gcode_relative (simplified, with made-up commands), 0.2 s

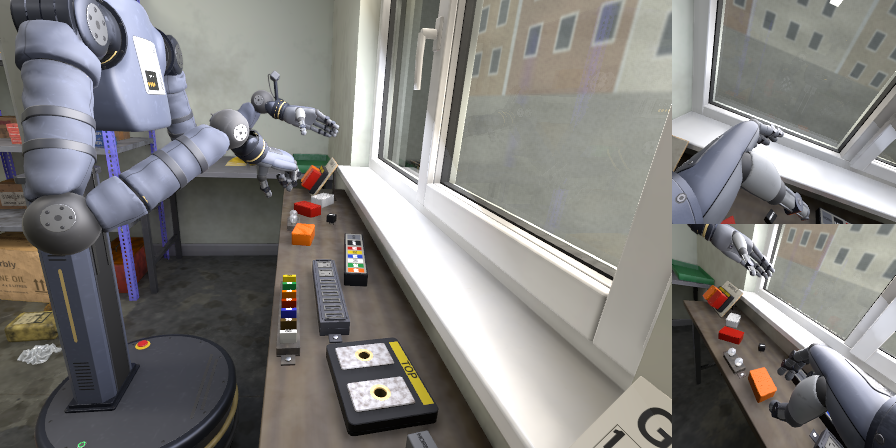R 407 -63 170, 3 39 -92, 83 50 25, 38, tips 15 21 124, 23 73 126, 6 73 125, -10 40 66, -21 39 60. L 526 211 293, 45 -74 -50, -88 -46 -11, 96, tips 15 12 123, 21 -106 124, 4 -106 125, -13 -107 122, -28 -104 102. Camera 442 -927 376, 12 94 -32, 99 -11 5

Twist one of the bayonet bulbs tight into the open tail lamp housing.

T1 G91 G1 X8.2 Y40.1 Z-12.6 A-5.2 B-0.4 C6.0 S38.3
